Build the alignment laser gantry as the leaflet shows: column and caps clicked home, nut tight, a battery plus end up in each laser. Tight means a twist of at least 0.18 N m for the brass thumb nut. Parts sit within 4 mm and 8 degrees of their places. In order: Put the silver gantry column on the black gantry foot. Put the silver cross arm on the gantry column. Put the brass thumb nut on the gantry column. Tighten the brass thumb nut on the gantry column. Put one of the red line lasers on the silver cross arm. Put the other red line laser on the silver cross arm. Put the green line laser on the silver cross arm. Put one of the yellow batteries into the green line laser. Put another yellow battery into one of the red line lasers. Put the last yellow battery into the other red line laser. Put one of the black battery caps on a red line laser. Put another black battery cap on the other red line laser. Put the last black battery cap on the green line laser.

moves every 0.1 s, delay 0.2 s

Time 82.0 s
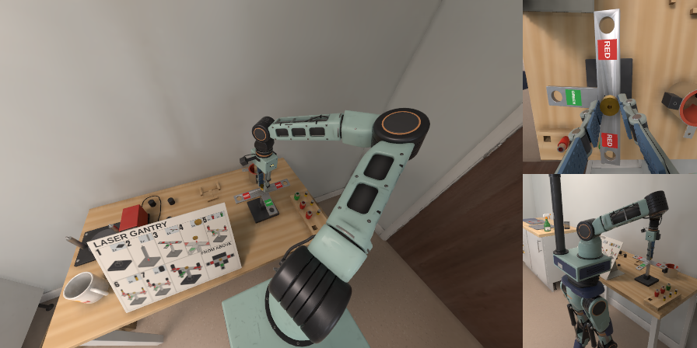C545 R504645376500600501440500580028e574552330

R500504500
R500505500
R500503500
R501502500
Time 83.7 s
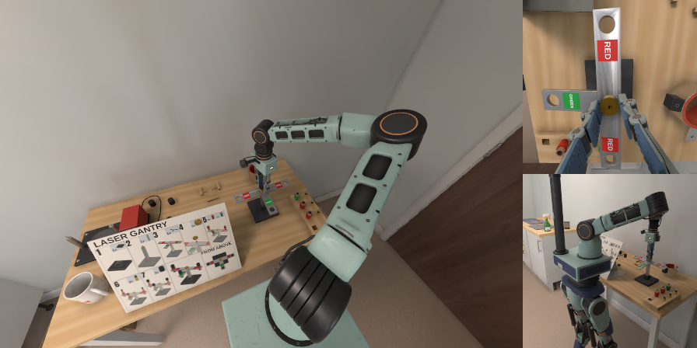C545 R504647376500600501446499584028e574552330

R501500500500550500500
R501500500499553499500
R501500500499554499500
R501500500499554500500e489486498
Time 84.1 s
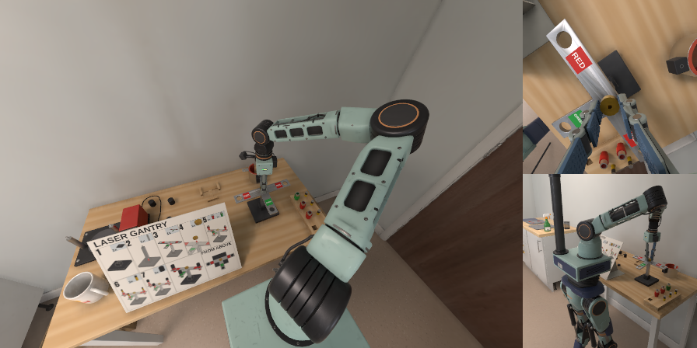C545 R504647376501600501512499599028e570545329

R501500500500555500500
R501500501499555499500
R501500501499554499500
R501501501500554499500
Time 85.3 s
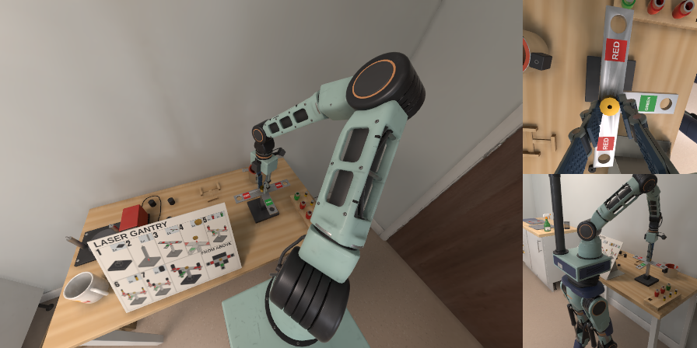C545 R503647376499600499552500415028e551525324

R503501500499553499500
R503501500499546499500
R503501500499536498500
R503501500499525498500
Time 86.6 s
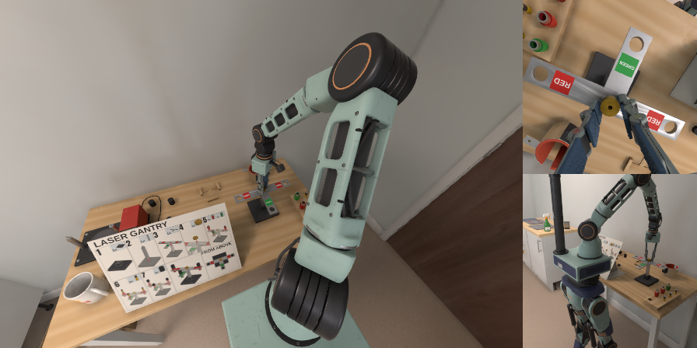C545 R504647376499600500453500412037e542520321

R499500500500497500500
R499500500500485500500
R500500500500471500500
R500500500500458501500
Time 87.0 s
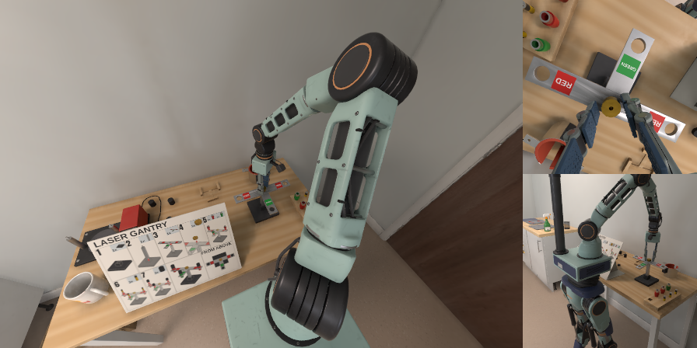C545 R504647376499600500458500409038e542520321

R500500500500450501500
R500500500500447500500
R500500500500446500500
R500500500500446500500
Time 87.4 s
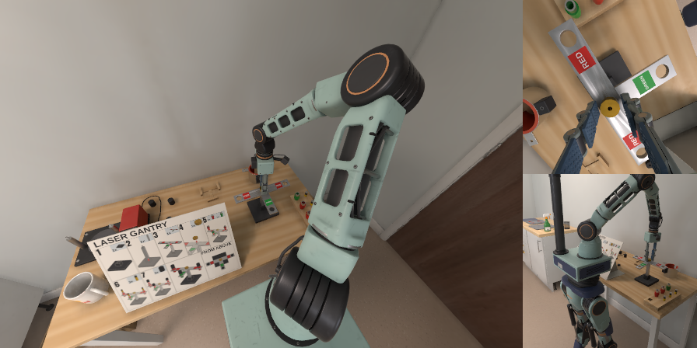C545 R504647376500600499533499405038e551526324

R500500500500447501500
R499501500500447501500
R500501500501446500500
R500500500501446500500
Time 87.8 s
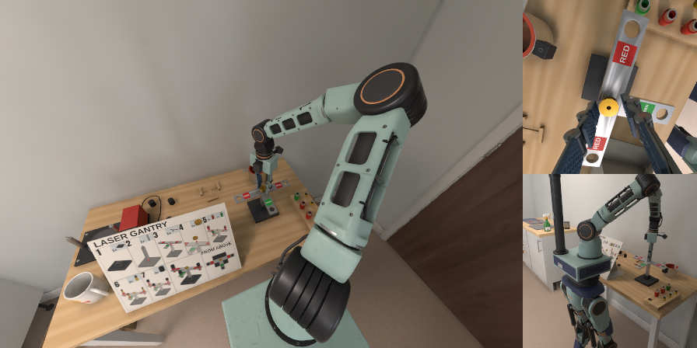C545 R504647376500600499591500459038e559533326

R500500500500447500500
R500500500500447500500
R500500500500446500500
R500500500500447500500
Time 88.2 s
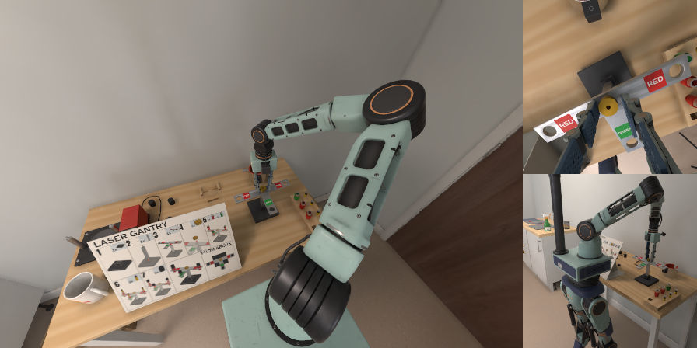C545 R504647376501600500592499539038e566540328

R500500500500446500500
R500500500500446500500
R500500500500446500500
R500500500501447501500
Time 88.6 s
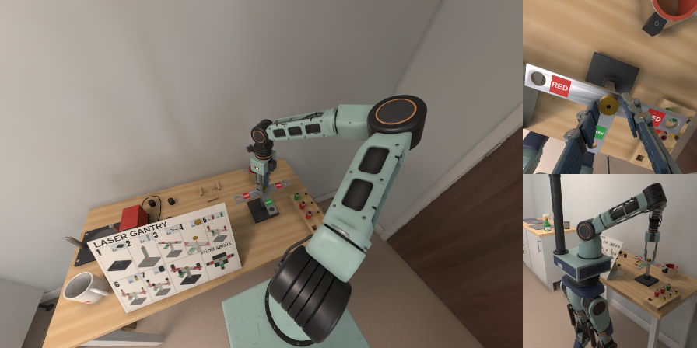C545 R504647376501600500544499590038e569545329

R500501500501446501500
R499500500500446500500
R500500500500446499500e507517503
R500500500501446500500e505513502
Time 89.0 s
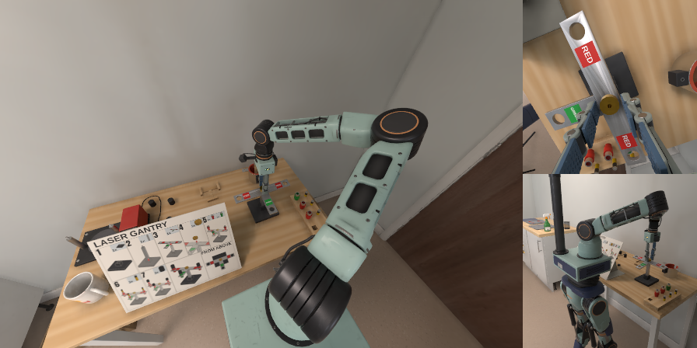C545 R504647376500600501455500589038e574553330

R500501500501446500500e502501499
R500500500500447500500
R499500500500446500500e500500500
R500500500500446501500e500498499
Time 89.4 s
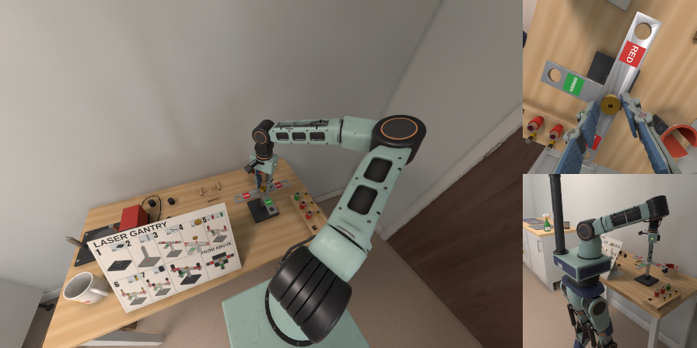C545 R504647376500600501404500528038e576556331

R500500499501447500500
R500500500501453500500
R500500500500461500500
R500500501500471500500
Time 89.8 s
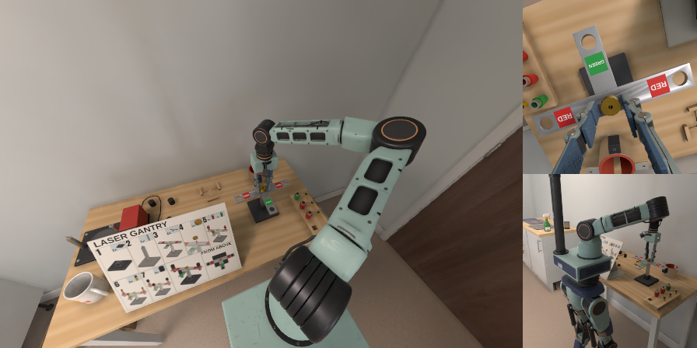C545 R504647376499600501412500453038e577558331

R500500500500481500500
R500500500500490500500
hold
hold
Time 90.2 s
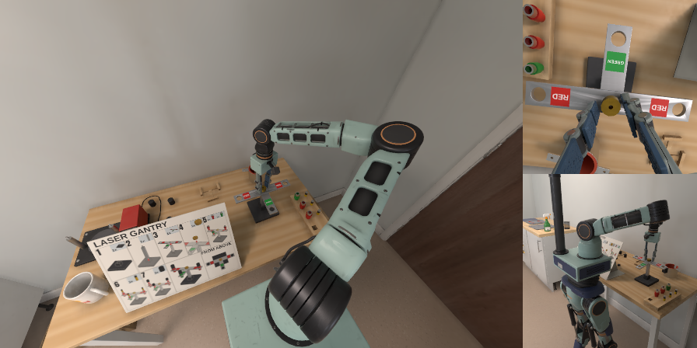C545 R504647376499600500431500428038e578560331

hold
R500500499500501500485
hold
hold
hold
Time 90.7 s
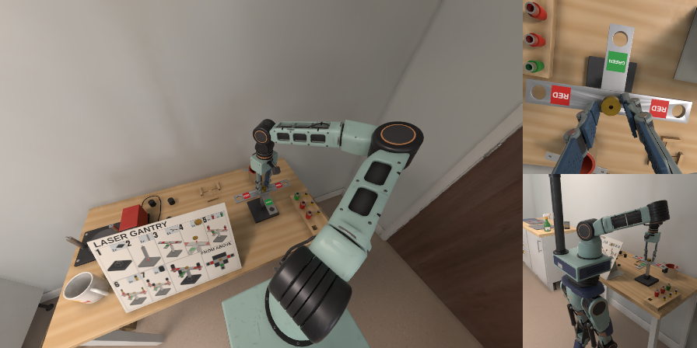C545 R504647376499600500431500428036e578560331

hold
hold
R500500501500502500494
R500500501500515500500
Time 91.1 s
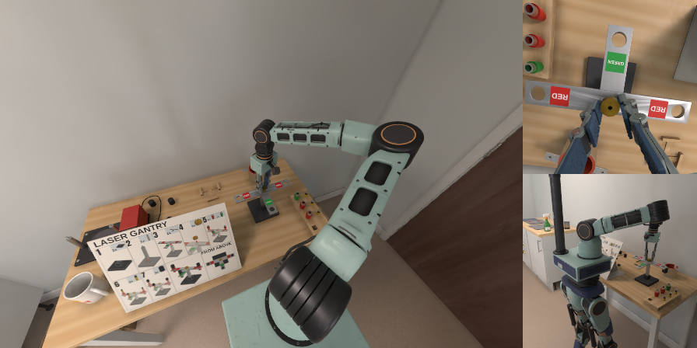C545 R504647376499600500431499428029e578560331

R500500501500530500500
R500500501500542500500e497491498
R500500501500550500500
R501500501500554500500
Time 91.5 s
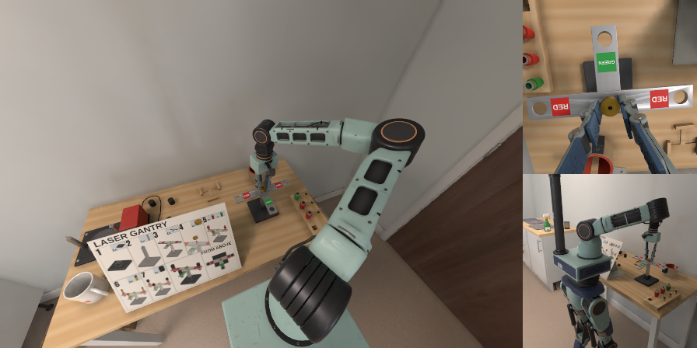C545 R504647376499600500408499460029e577557331

R501500501499556500500
R501500501499555500500
R501500501500555499500e491484498
R501500501500555499500
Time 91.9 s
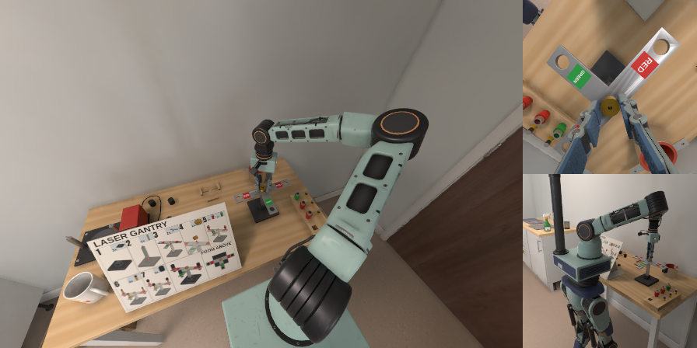C545 R503647376499600500408499539029e573550329

R502500501500555499500
R502500501499555499500
R502500500499555499500
R502500500499555499500
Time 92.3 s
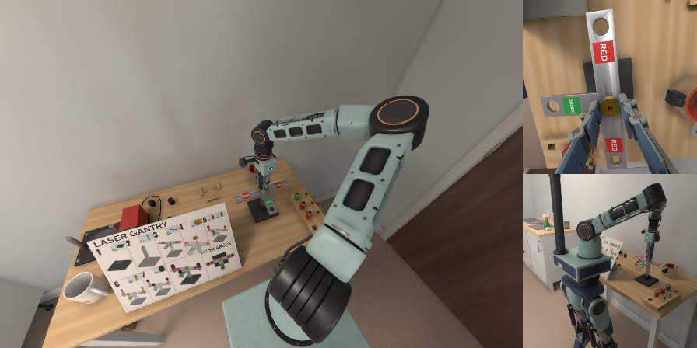C545 R503647376500600501456499590029e570545329

R502500500500555499500
R502500500499555499500
R502500499499555499500
R502500499499555499500
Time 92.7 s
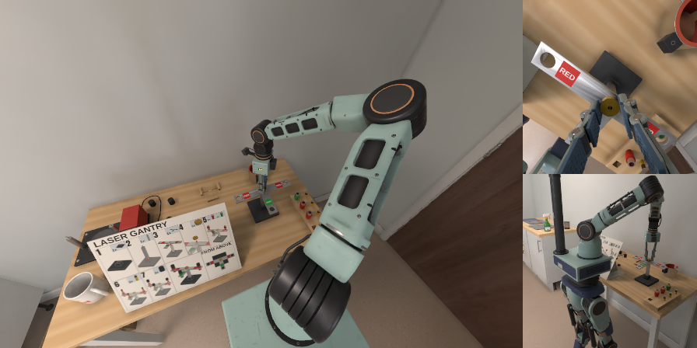C545 R503647376500600500546500589029e563536327

R502500499499555499500
R502501499499555499500
R502501499499555499500
R502501499499555499500
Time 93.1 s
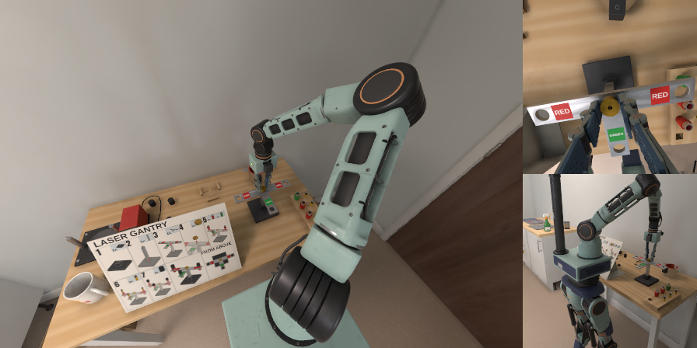C545 R503647376500600500596500528029e555529325

R502501499499555499500
R502501499500555499500e488491496
R502501499500555499500e495496498
R501501499499555499500e497498499
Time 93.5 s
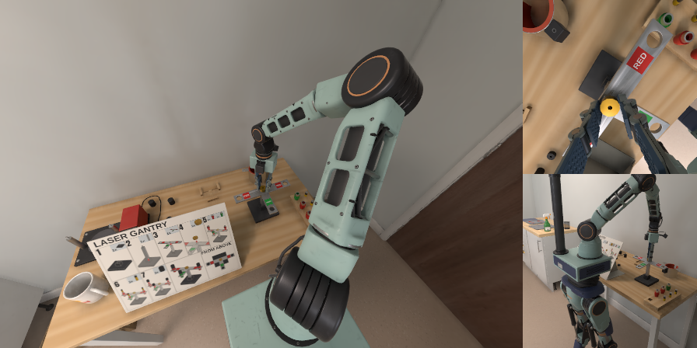C545 R503647376500600499586500448029e549524323

R501501499499554499500e498498499
R501501499499551499500e501500500
R501501499499543500500
R501501499499533500500
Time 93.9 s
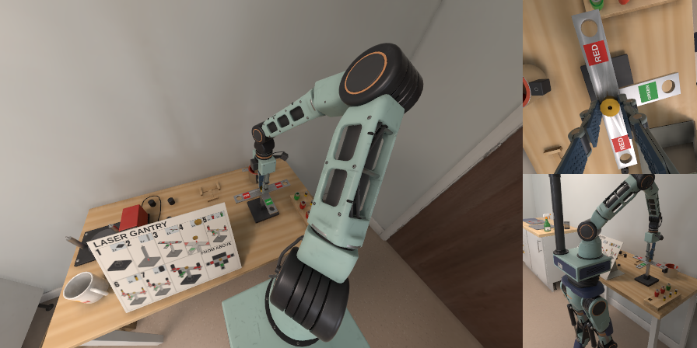C545 R504647376499600500523500403029e549524323

R501501499500522499500
R501501500500511499500
R501501500499504500500
hold
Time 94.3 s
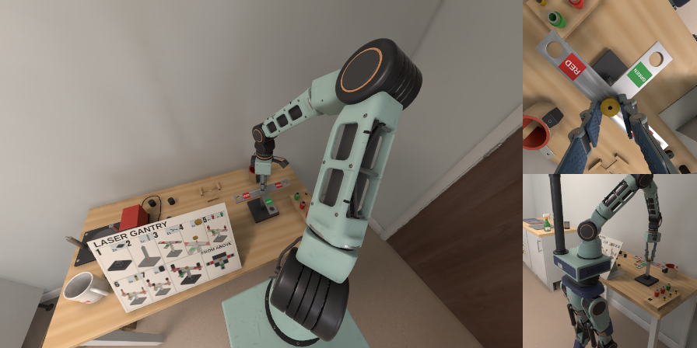C545 R504647376499600500488500401029e546522322

hold
R501500500
R501500500500499500510
R501500500500500500509
hold
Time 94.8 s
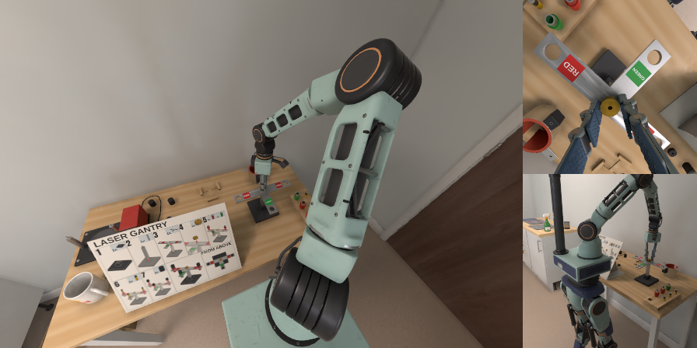C545 R504647376499600500486500401029e546522322

R499500500
R499500500500497500500
R500500500500484500500
R500500500500470500500
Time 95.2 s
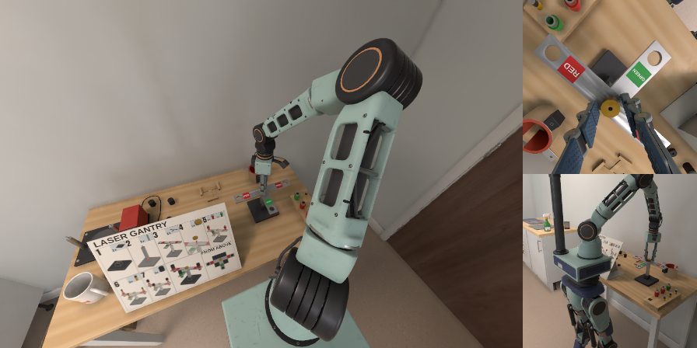C545 R504647376499600500486500401038e546522322

R500500500500458500500
R499500500500450500500
R500500500500447500500
R500500500501446500500
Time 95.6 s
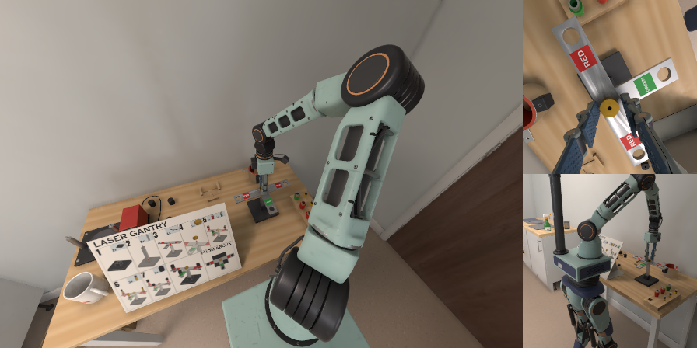C545 R504647376499600499527499404038e550525323

R500500500501446501500
R500500500500446501500
R500500500500446500500
R500500500500447500500
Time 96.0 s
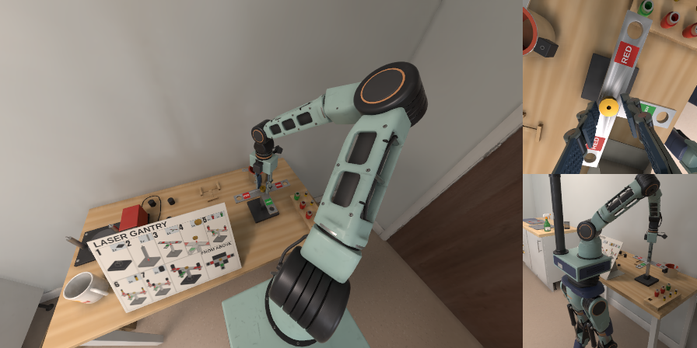C545 R504647376500600500588500453038e558531325

R500500500500447500500
R500500500500446500500
R500500500501446500500
R500500500501446500500
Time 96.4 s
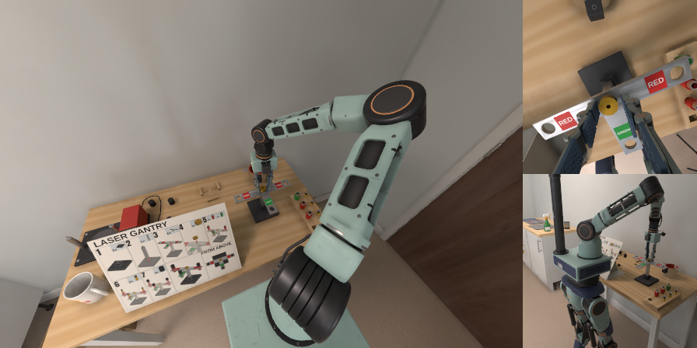C545 R504647376501600499591500542038e566541328

R499500500500446500500
R499501500500447500500
R500501500500446500500
R500500500500446500500
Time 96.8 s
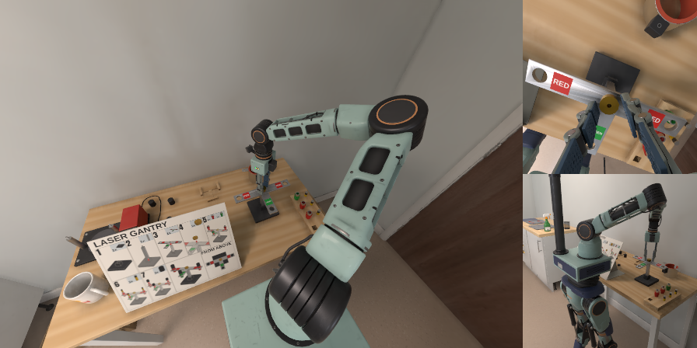C545 R504647376501600500541499591038e570546329

R500500500501446500500e510518502
R500500500501447500500
R500500500500446500500
R500500500500446500500e502503500
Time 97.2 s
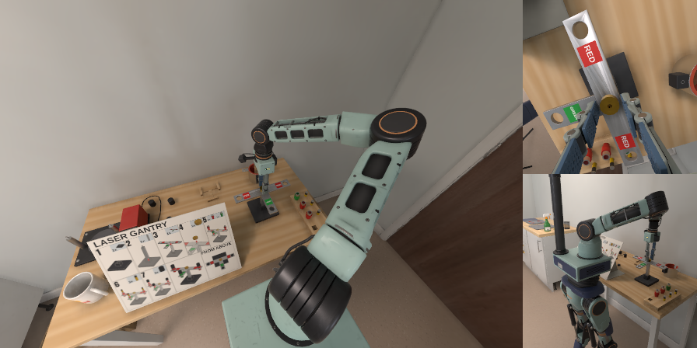C545 R504647376500600501452499588038e575555330

R500500500500446500500
R500500500500446500500e500497499
R500500501501446501500e498495499
R500500500501447500500
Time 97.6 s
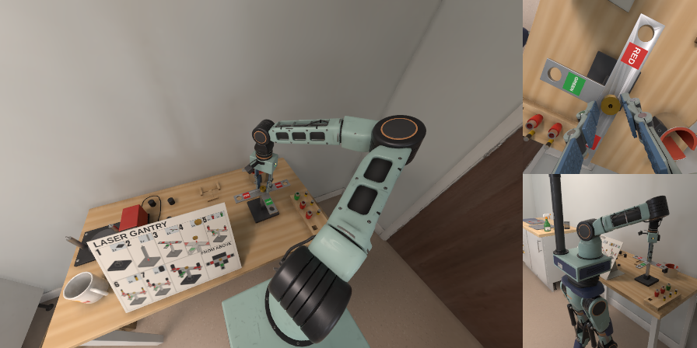C545 R504647376500600501406500534038e576557331

R500500499500452500500
R500500500500458500500
R500500500500468500500
R500500500500479500500
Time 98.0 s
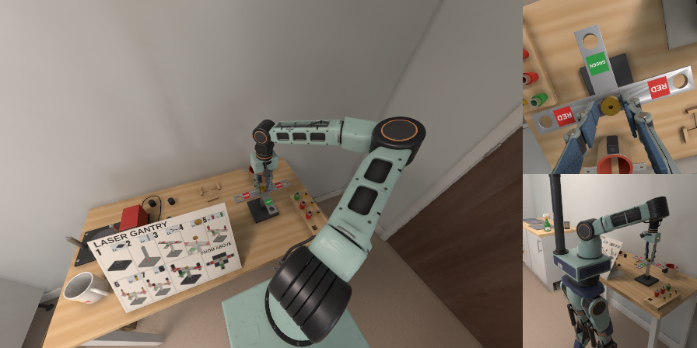C545 R504647376499600500413499451038e577559331

R499500500500490500500
R500500500500497500500
R500500500
hold
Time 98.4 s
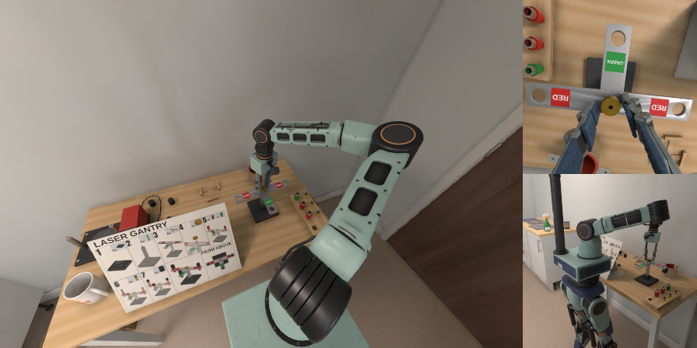C545 R504647376499600500429499430038e577560331

hold
hold
R500500500500500500485
hold
hold
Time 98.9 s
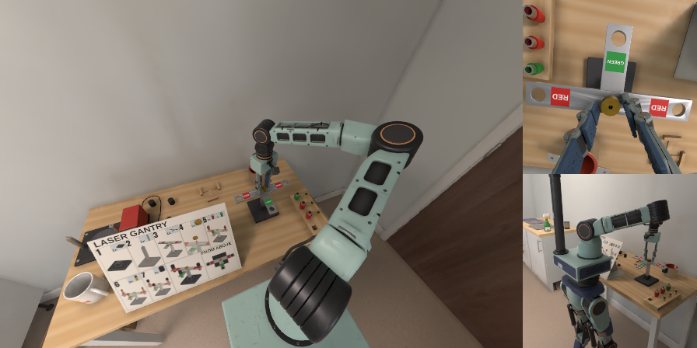C545 R504647376499600500429499429037e577560331

hold
R501500500500503500500
R501501500500515500500
R501501500500530500500e499494498
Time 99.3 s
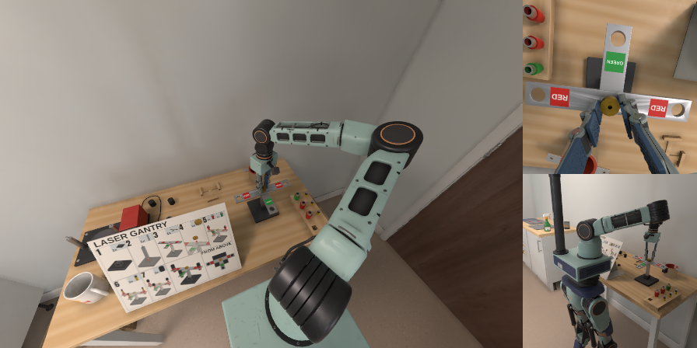C545 R504647376499600500428499431029e577560331

R501501500500542500500
R501501500500550500500
R501501500499553499500e494486498
R501501501499554499500
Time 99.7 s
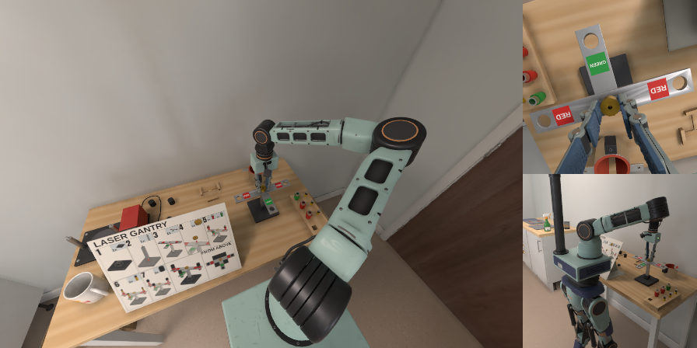C545 R504647376499600501402499483028e576555330

R501501501499554499500
R501501501500554499500
R502501500500554499500
R502501500500554499500
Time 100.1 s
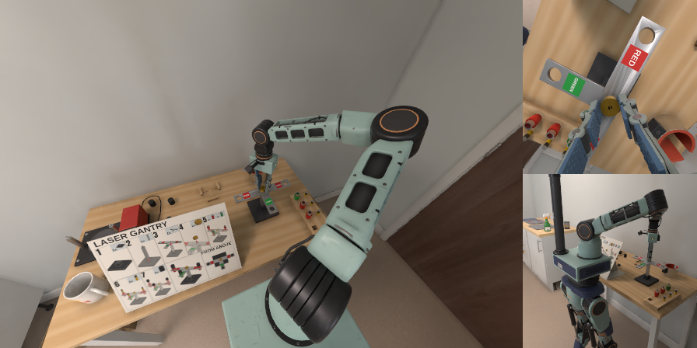C545 R503647376500600501420499560028e572548329

R502501500499554499500
R502501500499554499500e489486498
R502501500499555499500
R503501500499555499500
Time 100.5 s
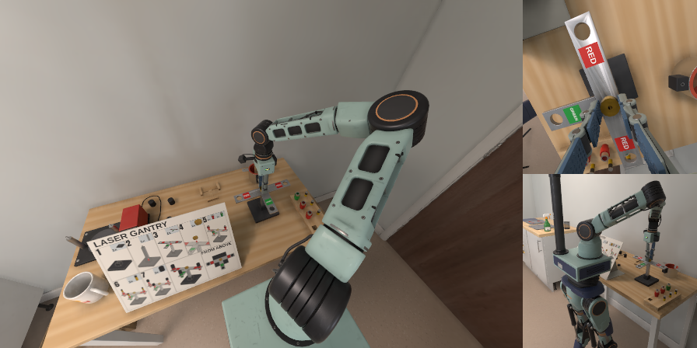C545 R503647376500600501489499599028e567541328

R503501499499554499500
R503501499499555499500
R503501499499555499500
R502501499499555499500
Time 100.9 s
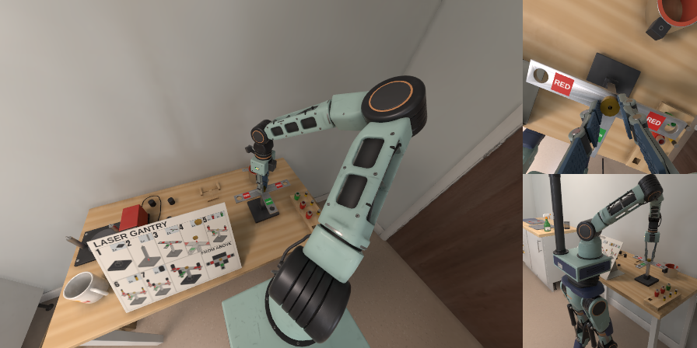C545 R503647376500600501565499576028e561534326

R502501499499554499500
R502501498499555499500
R502501498499555499500
R502501498499554500500
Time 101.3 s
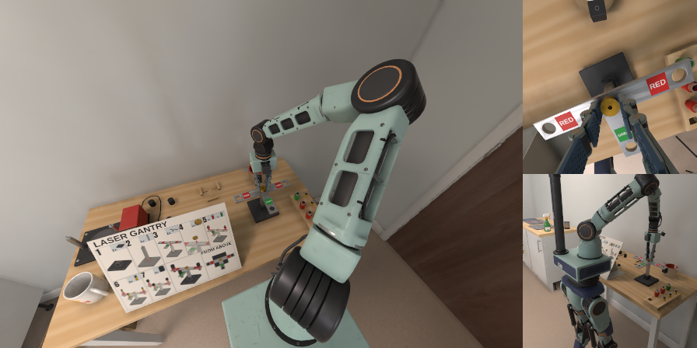C545 R503647376500600500600500504028e554528325

R502501498499554500500e488491497
R502501498499555499500e494496499
R502501499499554499500e498499500
R501501499499553500500e498500500
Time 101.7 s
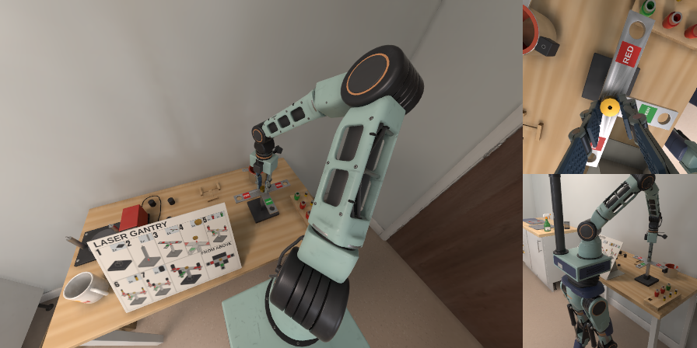C545 R504647376499600500571500429028e549524323

R501501499499547500500e501501501
R501501499499539499500
R501501499499530499500e495498500
R501501499499520499500
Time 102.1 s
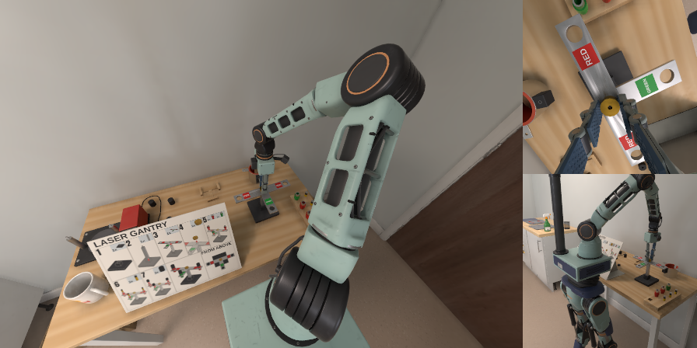C545 R503647376499600500508500400028e548523323

R501501499499510500500
hold
hold
hold
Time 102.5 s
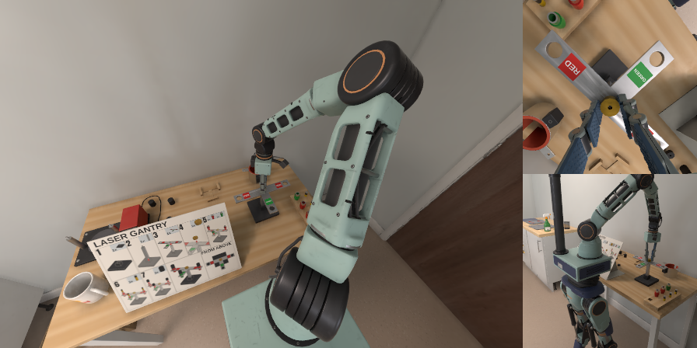C545 R503647376499600500489500401028e547523322

R501500499499500500510
hold
hold
hold
R499500501500497500500
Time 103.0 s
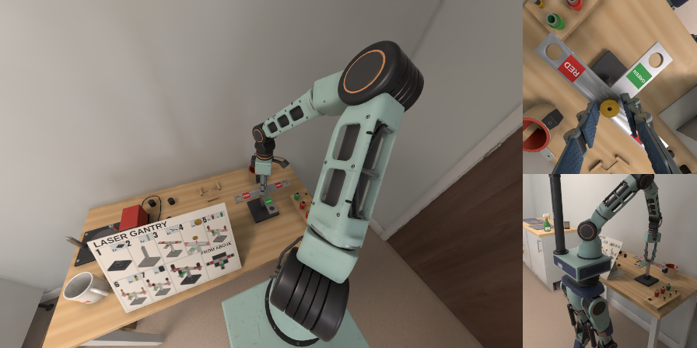C545 R504647376499600499488499401038e547523323

R500500500500485500500
R500500500500470500500
R500500500501458500500
R500500500501450501500
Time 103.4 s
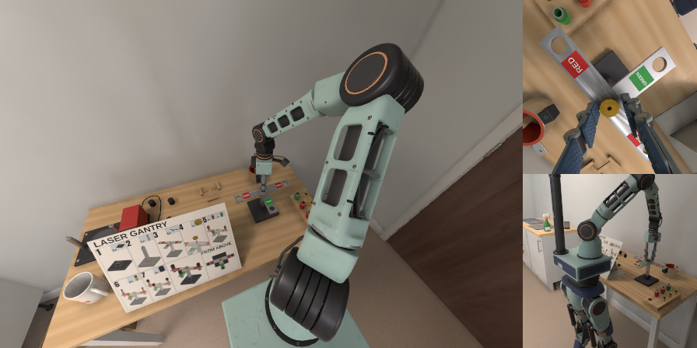C545 R504647376500600499511499401038e550525323

R500500500500447500500
R500500500500445500500
R499500500500446500500
R500500500500446500500
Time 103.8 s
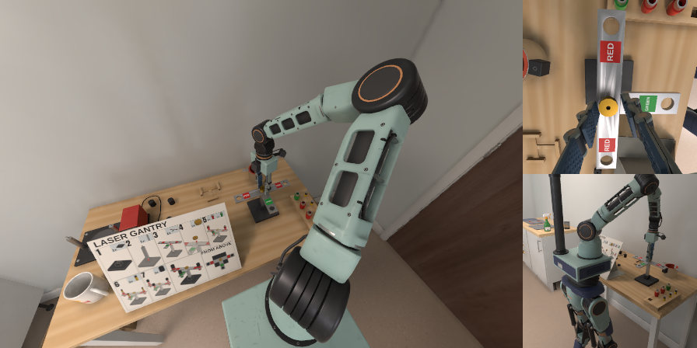C545 R504647376500600499579499438038e558531325

R500500500500446500500
R500500500500447501500
R500500500500446501500
R500500500500446500500
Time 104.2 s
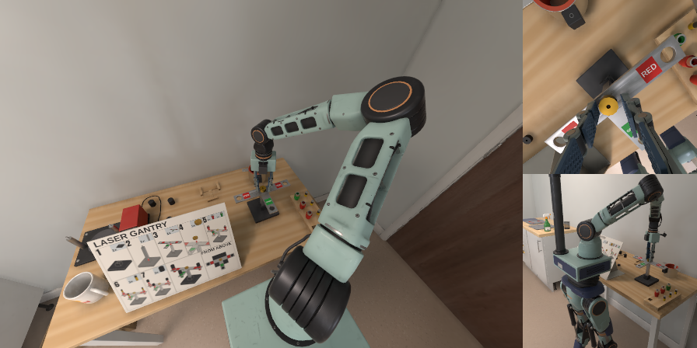C545 R504647376501600499599499515038e565538327

R500500500501447500500
R499500500501446500500
R500501500500446500500
R500501501500447500500
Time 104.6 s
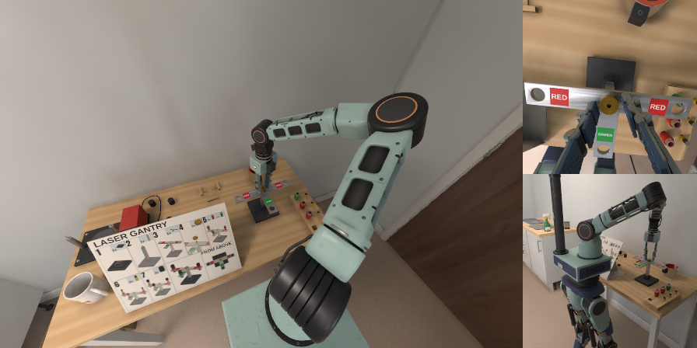C545 R504647376501600500564499577038e569543328

R500500501500446500500
R500500499501446500500
R499500500501446500500
R500500500500446500500e508517503
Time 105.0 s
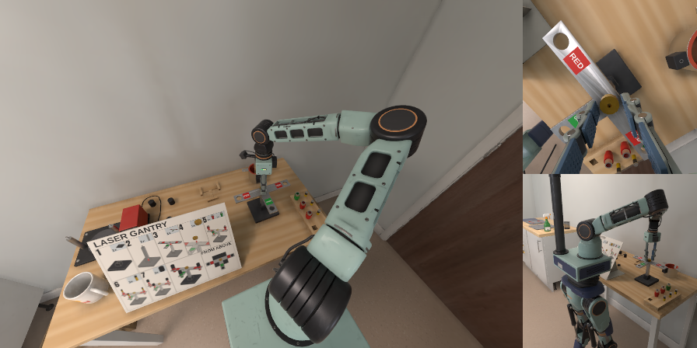C545 R504647376501600500488500599038e573550330

R500500500500446500500e505509501
R500500500500447500500e501500499
R500500500501446500500
R500500500501446500500e500499499
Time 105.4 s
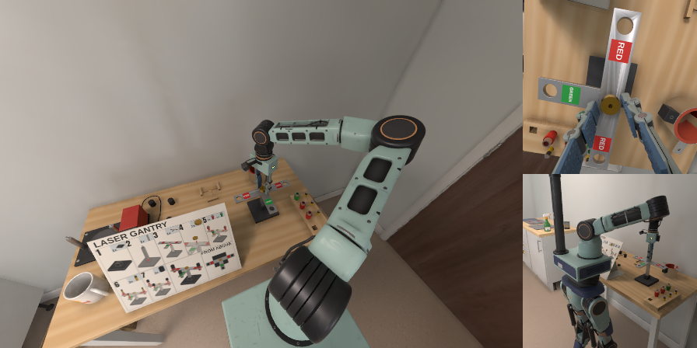C545 R504647376500600501414500551038e576556331

R500500500500446500500
R499500500500448500500
R500500500500453500500
R501500500500462500500
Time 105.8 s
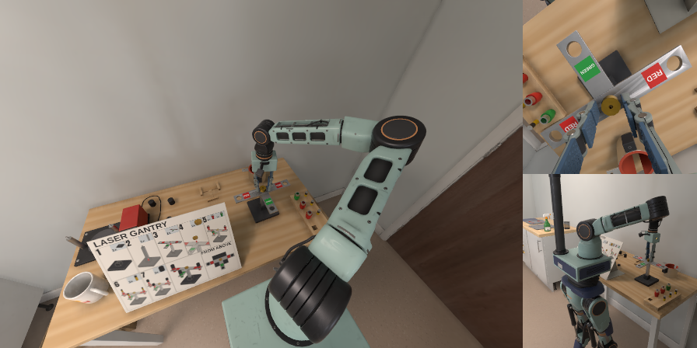C545 R504647376500600500404500473038e577558331

R500500500500473501500
R499500500500483501500
R500500500500491500500
hold
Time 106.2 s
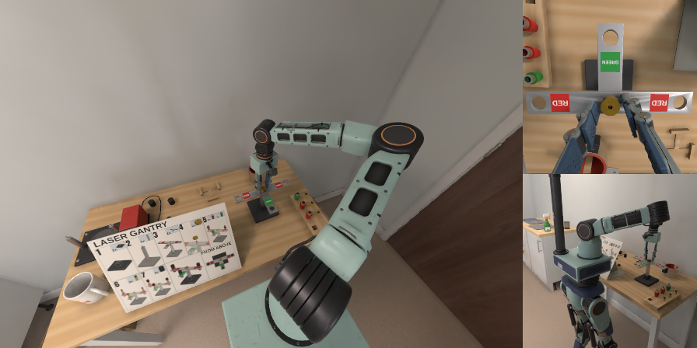C545 R504647376499600500425499434038e578561331

hold
hold
R500501500500500500485
hold
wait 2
